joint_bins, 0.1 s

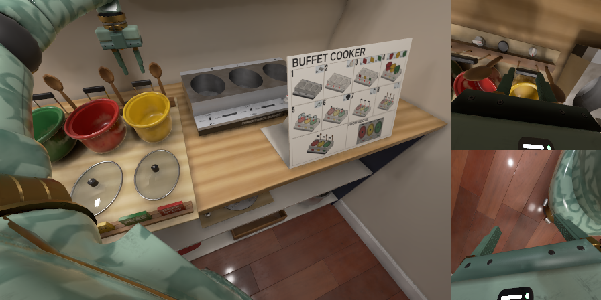R joints 31 32 -123 57 -142 22 -110, 83 -323 363, -26 0 -97, -1 100 0, 110. L joints 128 63 -111 50 140 -124 75, 519 606 1011, -2 0 -100, 73 -69 -1, 44. Torso joints 234. Base. Head 30 50. Camera 179 39 1263, 56 32 -77, 50 -87 0

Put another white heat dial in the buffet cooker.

128 128 128 128 127 128 128 255 124 121 129 115 129 128 123 101 128 128 128 128 128 128
